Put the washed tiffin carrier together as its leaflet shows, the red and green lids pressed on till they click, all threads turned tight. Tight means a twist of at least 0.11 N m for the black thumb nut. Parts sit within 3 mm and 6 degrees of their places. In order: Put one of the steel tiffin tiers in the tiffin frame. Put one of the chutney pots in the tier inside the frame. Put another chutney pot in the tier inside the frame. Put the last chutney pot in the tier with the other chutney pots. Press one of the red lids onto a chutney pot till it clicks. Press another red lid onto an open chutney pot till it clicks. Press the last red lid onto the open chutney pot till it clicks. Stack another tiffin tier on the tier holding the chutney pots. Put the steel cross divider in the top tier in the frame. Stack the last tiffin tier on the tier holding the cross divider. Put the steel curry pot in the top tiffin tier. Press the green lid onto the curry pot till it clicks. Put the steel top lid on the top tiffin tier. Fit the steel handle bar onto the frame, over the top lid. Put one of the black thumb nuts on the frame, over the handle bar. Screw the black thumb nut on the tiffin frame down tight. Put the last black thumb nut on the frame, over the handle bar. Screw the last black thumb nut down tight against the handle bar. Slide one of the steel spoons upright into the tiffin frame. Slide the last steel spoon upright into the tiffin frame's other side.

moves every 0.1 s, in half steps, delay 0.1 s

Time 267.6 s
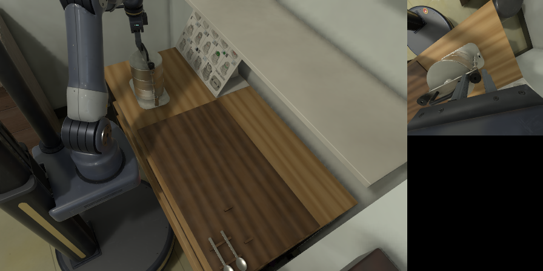C554 R446678495500600499456501590033e435587417

R501498497500390500500
R500498500500392500500
R500498500502394499500
R501500497502392499500
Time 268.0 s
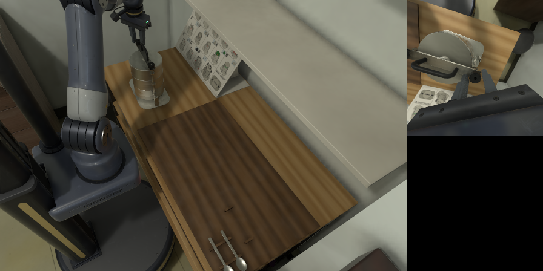C554 R446678495500600500404500528033e435587417

R501498497501392497500
R499498498501392497500
R499498498500394500500
R501498497500394500500
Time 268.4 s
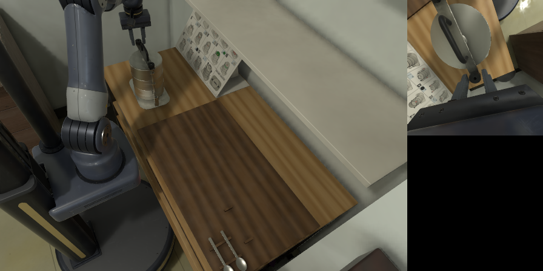C554 R446678495501600500410501457033e434587416

R502500499502394499500
R499500498502392499500
R499498498499392498500
R501498497499392498500
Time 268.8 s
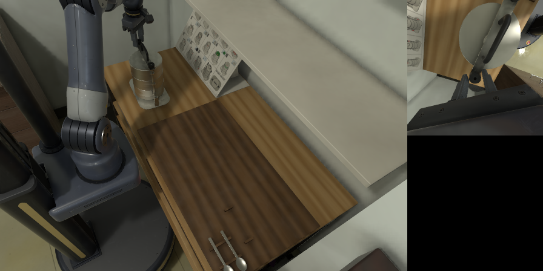C554 R446678495500600501469501405033e435587416

R501498497502392499500
R501498497502392499500
R499498498502394499500
R499500498500392500500
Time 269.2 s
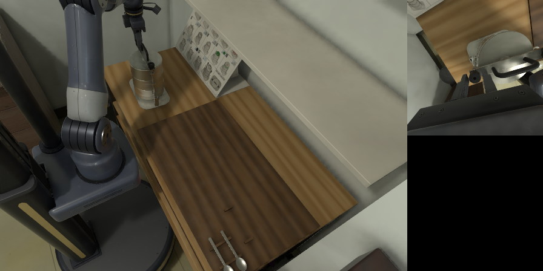C554 R446678495500600501549501413033e435587416

R501500497500400500500
R502498499500438500500
hold
hold
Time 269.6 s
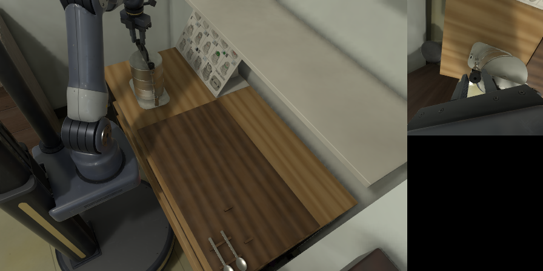C554 R446678495499600500589501454033e435587416

R498500496502500499500
hold
R501498497500500500500
hold
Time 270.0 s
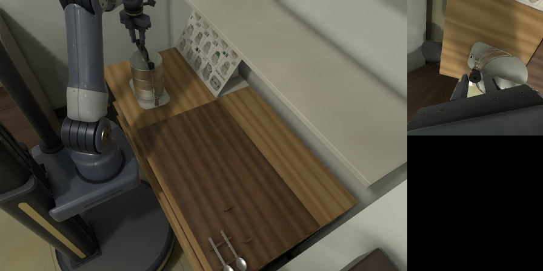C554 R446678495499600501589501454033e435587416

hold
R499498498500502500467
hold
R501498497500502500500
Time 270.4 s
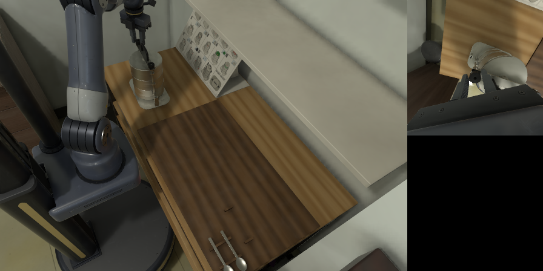C554 R446678495499600500589501454027e435587416

R499500498500510500500
R499500498500546500500
R501500497500582500500
R501500497500602500500
